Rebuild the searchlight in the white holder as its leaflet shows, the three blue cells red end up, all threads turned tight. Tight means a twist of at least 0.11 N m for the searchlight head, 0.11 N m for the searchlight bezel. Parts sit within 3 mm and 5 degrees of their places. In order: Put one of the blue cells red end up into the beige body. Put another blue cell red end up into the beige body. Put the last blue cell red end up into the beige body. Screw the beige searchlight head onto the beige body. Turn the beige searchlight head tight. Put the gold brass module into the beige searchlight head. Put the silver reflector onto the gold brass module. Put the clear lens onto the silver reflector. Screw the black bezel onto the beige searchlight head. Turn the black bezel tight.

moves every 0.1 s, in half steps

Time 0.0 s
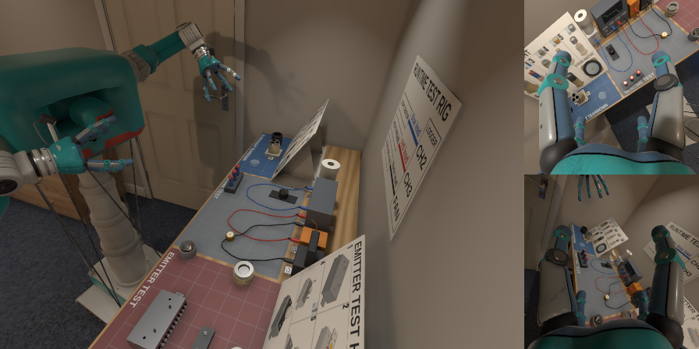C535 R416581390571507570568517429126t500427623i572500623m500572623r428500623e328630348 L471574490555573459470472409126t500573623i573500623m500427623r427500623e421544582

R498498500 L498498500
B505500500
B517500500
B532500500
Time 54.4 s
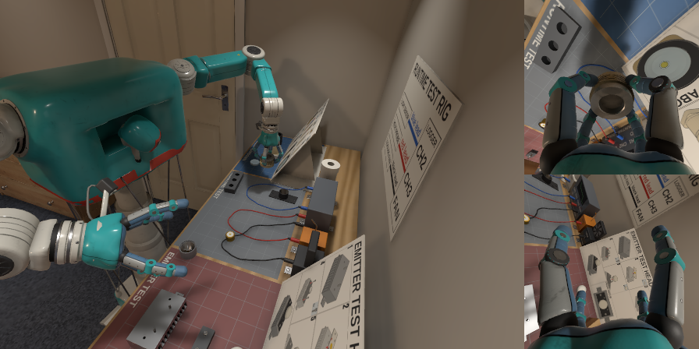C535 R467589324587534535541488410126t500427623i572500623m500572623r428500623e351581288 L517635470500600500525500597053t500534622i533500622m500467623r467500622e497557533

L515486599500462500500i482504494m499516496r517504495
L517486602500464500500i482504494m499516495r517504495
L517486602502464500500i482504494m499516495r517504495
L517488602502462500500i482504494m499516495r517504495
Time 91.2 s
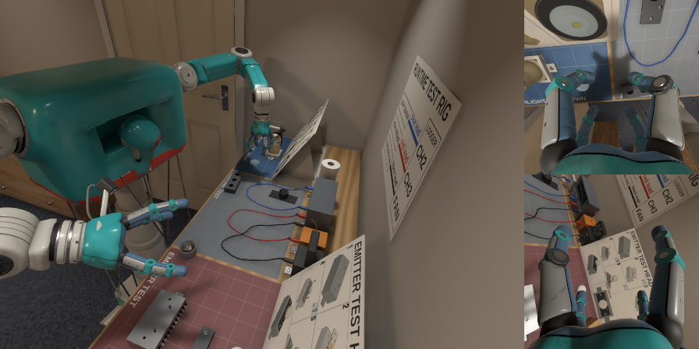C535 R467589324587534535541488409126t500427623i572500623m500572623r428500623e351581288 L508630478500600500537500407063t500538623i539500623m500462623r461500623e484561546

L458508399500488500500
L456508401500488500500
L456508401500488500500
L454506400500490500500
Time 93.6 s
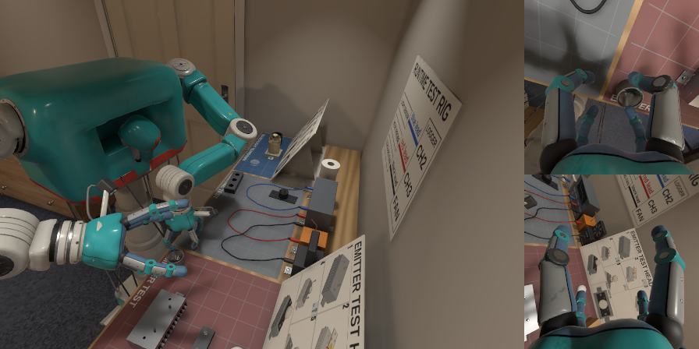C535 R467589324587534535541488410126t500427623i572500623m500572623r428500623e351581288 L455650376500600500573500432063t500538623i539500623m500462623r461500623e489597439

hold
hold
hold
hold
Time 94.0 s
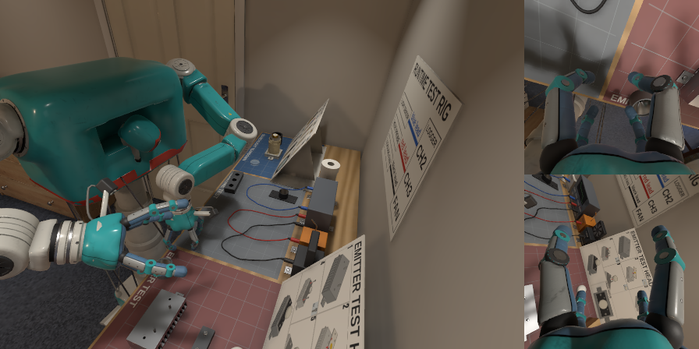C535 R467589324587534535541488410126t500427623i572500623m500572623r428500623e351581288 L455650376500600500573500432063t500538623i539500623m500462623r461500623e489597439

L512490501500490500500
L526482502500480500500
L535478501500472500500
L539476500500470500500
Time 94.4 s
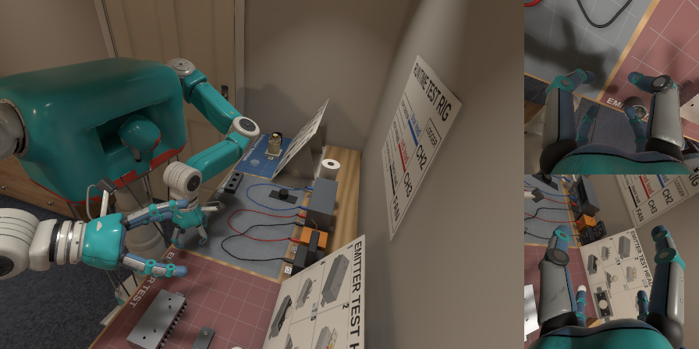C535 R467589324587534535541488410126t500427623i572500623m500572623r428500623e351581288 L461647376500600500583500444063t500538623i539500623m500462623r461500623e491596440

L541474501500468498500
L541474501498468498500
L540474503500468500500
L538476502500470500500
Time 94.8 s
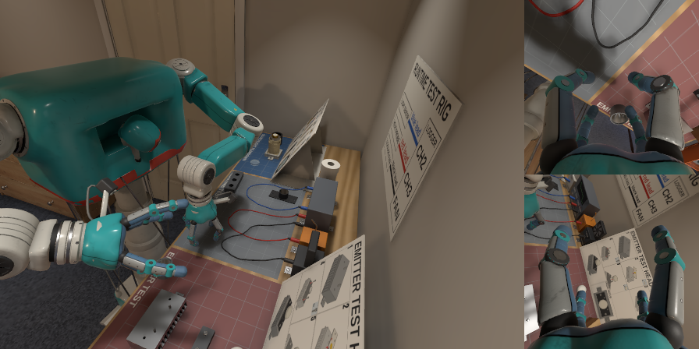C535 R467589324587534535541488410126t500427623i572500623m500572623r428500623e351581288 L470642376500600500594500465063t500538623i539500623m500462623r461500623e494594443

L535478499500478500500
L527482500500488500500
L514488501500494500500
hold
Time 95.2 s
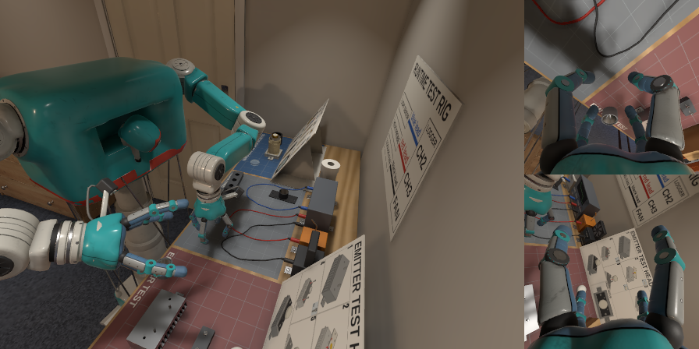C535 R467589324587534535541488410126t500427623i572500623m500572623r428500623e351581288 L474639376500600500596500474063t500538623i539500623m500462623r461500623e496592444

hold
hold
B496500495
B486500482
B473501464
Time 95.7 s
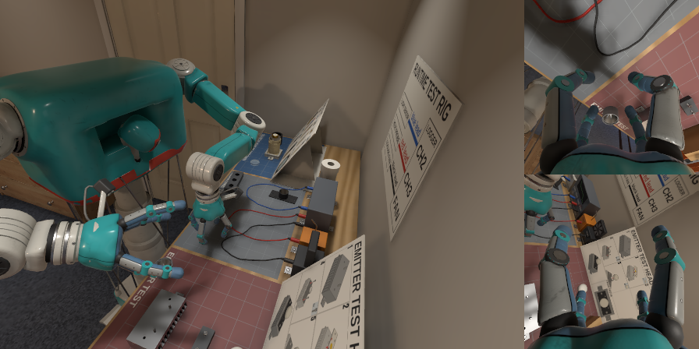C535 R464589324588535533539489409126t500427623i572500623m500572623r428500623e346581290 L472640375500600500596501472063t500538623i539500623m500462623r461500623e494592444

R487492506 B462501450
R487494504 L491494503 B456499442
B456498437
B462498437
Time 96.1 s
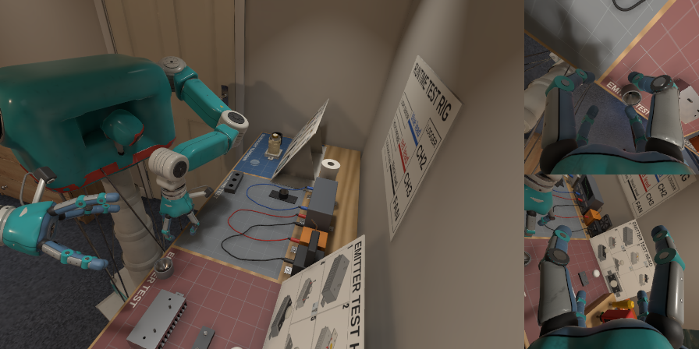C535 R434588327591534522528488405126t500427623i572500623m500572623r428500623e315581307 L450639377500600500592500460063t500538623i539500623m500462623r461500623e481592442

B473497445
B487496461
R506500496
L506500496
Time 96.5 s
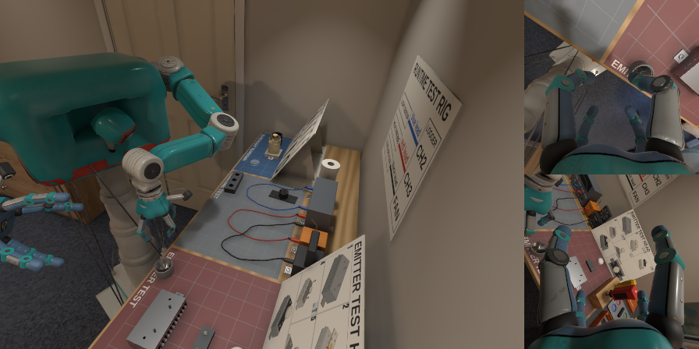C535 R418589326593534514519488402126t500427623i572500623m500572623r428500623e297581318 L438639375500600500588500452063t500538623i539500623m500462623r461500623e475592436

R504498504
hold
L496496504
hold
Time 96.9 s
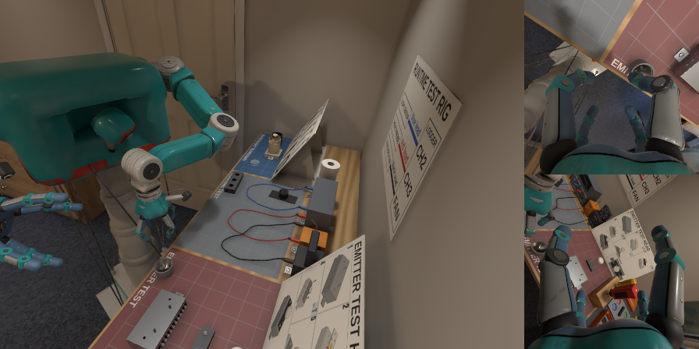C535 R418589327593534513518488402126t500427623i572500623m500572623r428500623e297581319 L438639375500600500587500451063t500538623i539500623m500462623r461500623e475592436

R502498498
hold
hold
L502508488500488500500 B500500500
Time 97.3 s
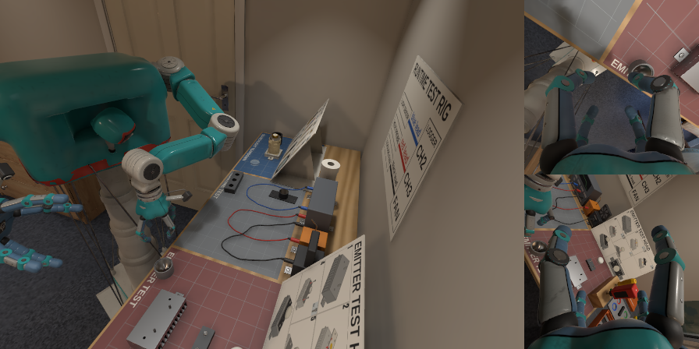C535 R418589327593534513518488402126t500427623i572500623m500572623r428500623e297581319 L438639375500600500587500451063t500538623i539500623m500462623r461500623e475592436

L507518472500474500500
L507522464500466500500
L509524462500464500500
L511526460500464500500
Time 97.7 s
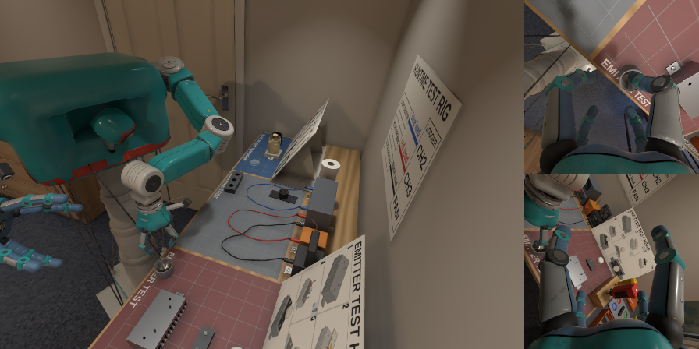C535 R418589327593534513518488402126t500427623i572500623m500572623r428500623e297581319 L439644368500600500596500472063t500538623i539500623m500462623r461500623e470593433

L511526462498464498500
L509522464498472498500
L507518470500482500500
L503510484500490500500
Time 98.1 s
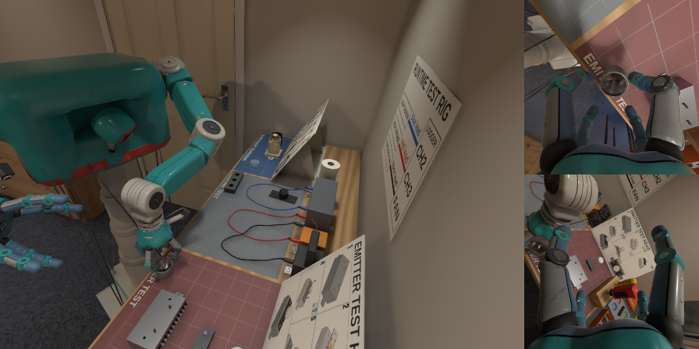C535 R418589326593534513518488402126t500427623i572500623m500572623r428500623e297581319 L442650360500600501600500493063t500538623i539500623m500462623r461500623e464594428

hold
hold
hold
L500508500
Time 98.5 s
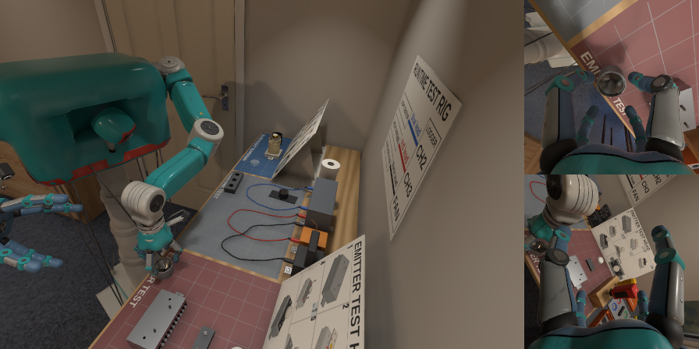C535 R418589326593534513518488402126t500427623i572500623m500572623r428500623e297581319 L442650359500600500600500494063t500538623i539500623m500462623r461500623e463594428

L500522502
L498532502
L498534502t500495500i496500500m500505500r504500500
L498528502t500488500i488500500m500512500r512500500
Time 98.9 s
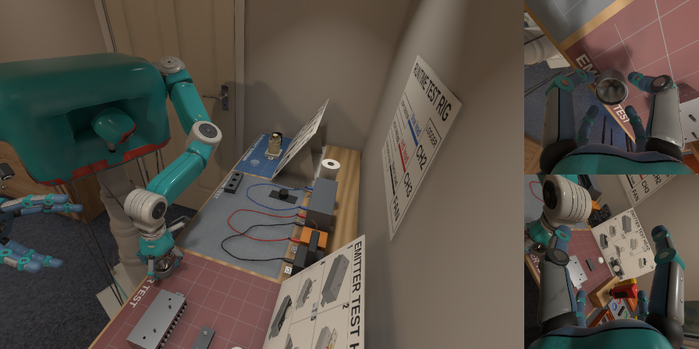C535 R418589326593534513518488402126t500427623i572500623m500572623r428500623e297581319 L442657359500600500600500494062t500538623i538500623m500462623r462500623e461596428

L498520500498500500500t500496499i495500499m500505499r505500499
L500510500t500497500i498500500m500503500r502500500
L500502502t500499500i499500500m500501500r503500500
Lt500494499i494500499m500507499r506500499
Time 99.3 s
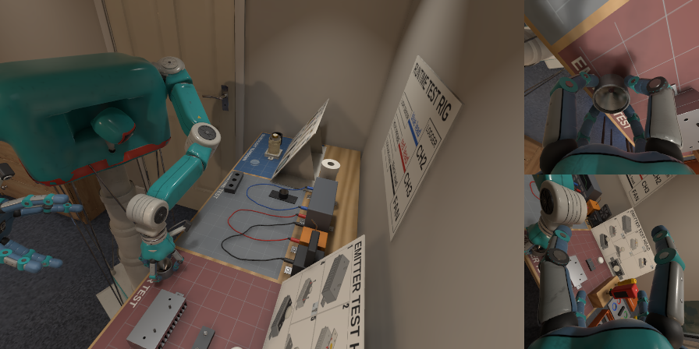C535 R418589326593534513518488402126t500427623i572500623m500572623r428500623e297581319 L442660359500600500600500494050t500531623i533500623m500468623r468500623e461598429

Lt500491498i488500497m500512497r512500497
Lt500489496i486500495m500515495r514500495
Lt500490497i487500496r513500496
L498492500r512500496
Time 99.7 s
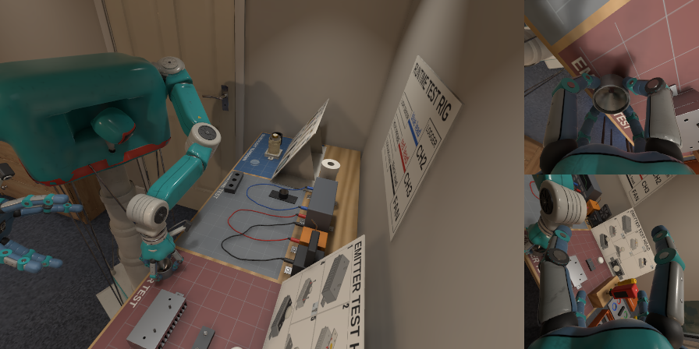C535 R418589326593534513518488402126t500427623i572500623m500572623r428500623e297581319 L442660359500600500600500494045t500529623i529500622m500471623r471500622e461598429

L498476500
L500454502500498500500
L502426506500496500500
L506406514500494500500
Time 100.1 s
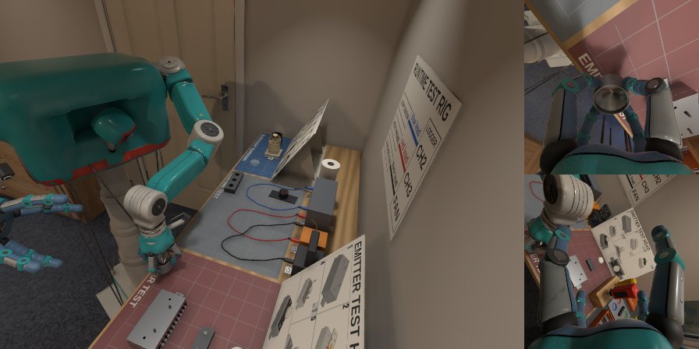C535 R418589326593534513518488402126t500427623i572500623m500572623r428500623e297581319 L442651360500600499600500496045t500529623i529500622m500471623r471500622e464594429

L517412539500494500500
L532434569500494500500e564498548
L543460591502494500500e568514570
L547478599502492500500e573506580
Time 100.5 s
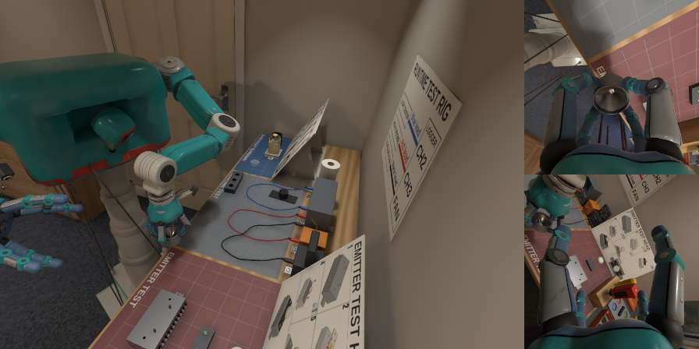C535 R418589326593534513518488402126t500427623i572500623m500572623r428500623e297581319 L449637372500600499600500500045t500529623i529500622m500471623r471500622e477592438

L547488601502492500500e573494588
L547490603502494502500e565494592
L547490603500494502500e559484596
L547490603500492500500e555474600
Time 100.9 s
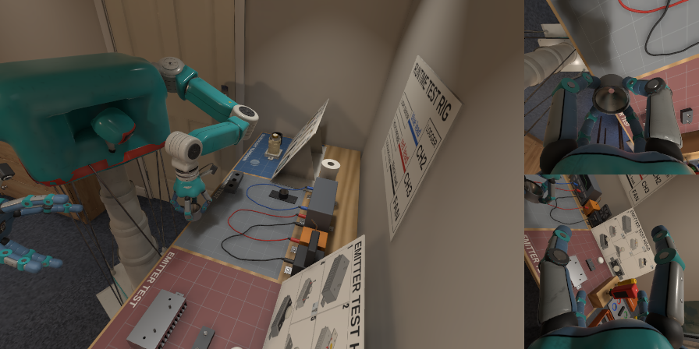C535 R418589326593534513518488402126t500427623i572500623m500572623r428500623e297581319 L459635394500600499600500506045t500529623i529500622m500471623r471500622e492591458

L549488603502492500500e545476603
L547490601502494502500e533484605
L547488601502494500500
L547488601500492500500
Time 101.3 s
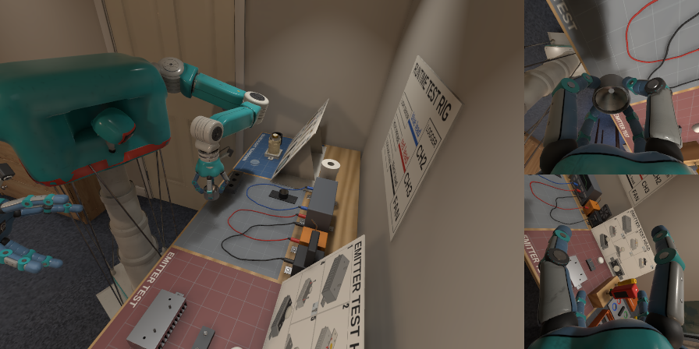C535 R418589326593534513518488402126t500427623i572500623m500572623r428500623e297581319 L470633415500600499599500511045t500529623i529500622m500471623r471500622e500586481

L547488601500492500500
L547488601502494500500
L547488601502494500500
L547488601500492502500
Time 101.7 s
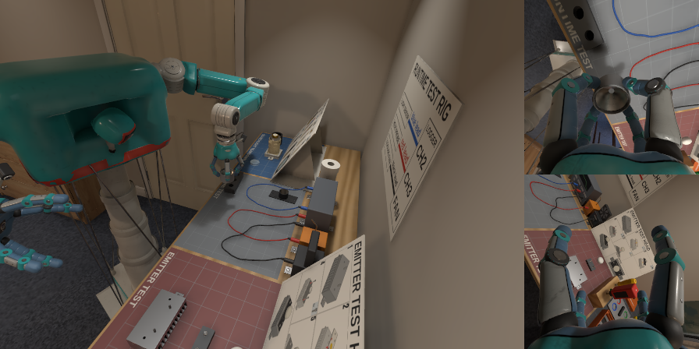C535 R418589326593534513518488402126t500427623i572500623m500572623r428500623e297581319 L481631437501600500599500516045t500529623i529500622m500471623r471500622e501579506

L547488601500492502500
L547488601500494500500
L547488601500494500500
L547488601500492500500
